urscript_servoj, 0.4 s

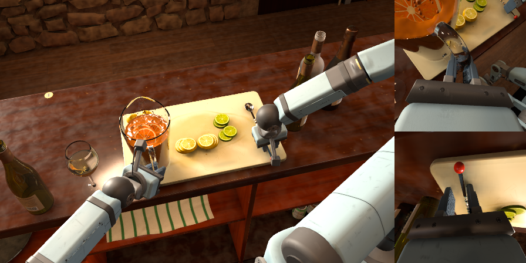R joints 116 3 -130 100 -78 60 -95, 543 -13 1033, 17 -18 -97, -1 98 -18, 27. L joints 42 93 -51 134 86 -26 -3, 462 354 1124, 60 -56 -57, -69 -72 -1, 16. Torso joints 355. Camera -114 349 1984, 62 -12 -77, -22 -97 -3
servoj([2.0247, 0.0478, -2.2641, 1.7449, -1.3658, 1.0513, -1.6627]) # right
rq_move(181) # right
servoj([0.7249, 1.6196, -0.8962, 2.3448, 1.5009, -0.4615, -0.0447]) # left
rq_move(212) # left
set_torso([0.355])

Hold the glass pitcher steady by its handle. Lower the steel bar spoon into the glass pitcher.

servoj([2.0234, 0.0430, -2.2700, 1.7445, -1.3743, 1.0490, -1.6554]) # right
rq_move(254) # right
servoj([0.7251, 1.6184, -0.8966, 2.3407, 1.5190, -0.4622, -0.0537]) # left
rq_move(255) # left
